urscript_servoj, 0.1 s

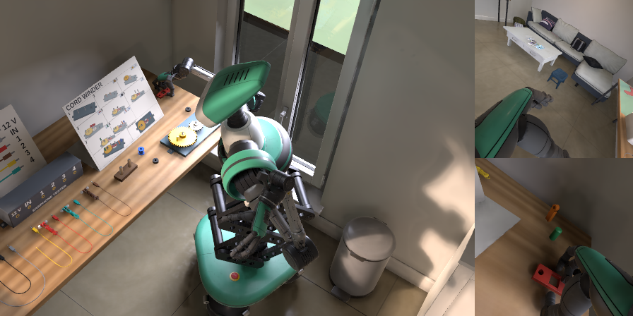R joints -27 33 63 123 49 -74 23, 328 -584 -2, 8 6 -100, 73 -68 2, 24, tips 17 20 106, 17 74 107, 6 43 74, -10 40 66, -21 39 60. L joints -25 49 128 141 82 -115 103, 221 502 349, 85 -1 -53, 8 -99 15, 96, tips 15 12 123, 21 -106 124, 4 -106 125, -13 -107 122, -28 -104 102. Torso joints 122. Base. Camera 460 1377 1613, -18 -67 -72, -98 18 8
servoj([-0.4646, 0.5735, 1.0977, 2.1475, 0.8505, -1.2904, 0.4075]) # right
rq_move(191) # right
set_thumb([0.017, 0.020, 0.106]) # right
set_index([0.017, 0.074, 0.107]) # right
set_middle([0.006, 0.043, 0.074]) # right
set_ring([-0.010, 0.040, 0.066]) # right
set_little([-0.021, 0.039, 0.060]) # right
servoj([-0.4407, 0.8518, 2.2255, 2.4590, 1.4256, -2.0050, 1.7955]) # left
rq_move(0) # left
set_thumb([0.015, 0.012, 0.123]) # left
set_index([0.021, -0.106, 0.124]) # left
set_middle([0.004, -0.106, 0.125]) # left
set_ring([-0.013, -0.107, 0.122]) # left
set_little([-0.028, -0.104, 0.102]) # left
set_torso([0.122])
set_base([0.000, 0.000, 0.0000])

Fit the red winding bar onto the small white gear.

rq_move(207) # right
set_thumb([0.017, 0.024, 0.106]) # right
set_index([0.017, 0.069, 0.107]) # right
set_middle([0.006, 0.043, 0.075]) # right
set_little([-0.021, 0.039, 0.059]) # right
set_base([0.000, 0.000, 0.0001])
